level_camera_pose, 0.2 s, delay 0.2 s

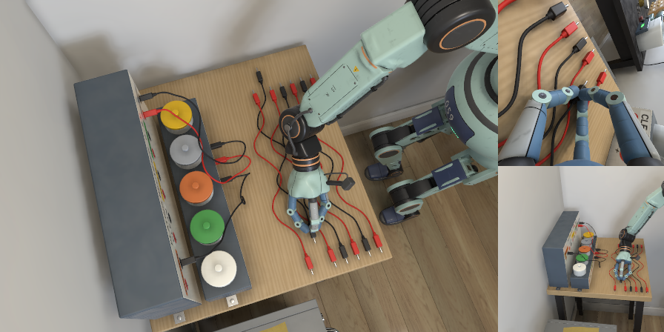R 124 1008 206, 12 64 -76, -81 -38 -45, 3, tips 0 -12 145, 4 2 141, -10 9 146. Camera 1026, -2 94 33, 100 2 0
R531752301512564424419462455003t500500500i500500500m500500500

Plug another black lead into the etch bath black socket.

R530744303512565425419462455000t500506497i498499499m509492494
